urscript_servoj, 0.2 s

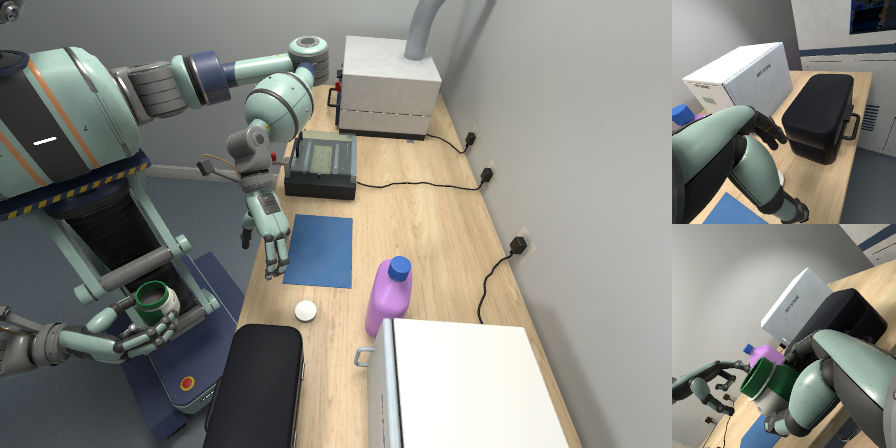R joints 18 40 -38 127 -117 27 -109, 425 10 182, -17 98 -10, 98 16 -7, 53, tips 15 12 124, 23 80 125, 6 80 125, -10 43 56. L joints 110 71 -112 138 58 -56 86, 453 200 189, 1 -31 -95, -100 -3 0, 78, tips 15 0 124, 23 -93 125, 6 -93 126, -10 -40 66. Torso joints 324. Camera 804 54 697, -47 48 -74, 67 74 5
servoj([0.3065, 0.6927, -0.6689, 2.2164, -2.0359, 0.4759, -1.8992]) # right
rq_move(114) # right
set_thumb([0.015, 0.012, 0.124]) # right
set_index([0.023, 0.080, 0.125]) # right
set_middle([0.006, 0.080, 0.125]) # right
set_ring([-0.010, 0.043, 0.056]) # right
servoj([1.9181, 1.2396, -1.9525, 2.4083, 1.0117, -0.9839, 1.4943]) # left
rq_move(47) # left
set_thumb([0.015, 0.000, 0.124]) # left
set_index([0.023, -0.093, 0.125]) # left
set_middle([0.006, -0.093, 0.126]) # left
set_ring([-0.010, -0.040, 0.066]) # left
set_torso([0.324])

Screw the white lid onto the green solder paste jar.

servoj([0.3071, 0.6938, -0.6670, 2.2189, -2.0360, 0.4774, -1.8962]) # right
rq_move(153) # right
set_thumb([0.020, 0.059, 0.108]) # right
set_index([0.021, 0.055, 0.119]) # right
set_middle([0.005, 0.057, 0.118]) # right
servoj([1.8871, 1.1617, -2.0294, 2.3320, 0.8874, -1.0529, 1.5581]) # left
rq_move(48) # left
set_index([0.023, -0.094, 0.125]) # left
set_middle([0.006, -0.094, 0.126]) # left
set_ring([-0.010, -0.040, 0.065]) # left
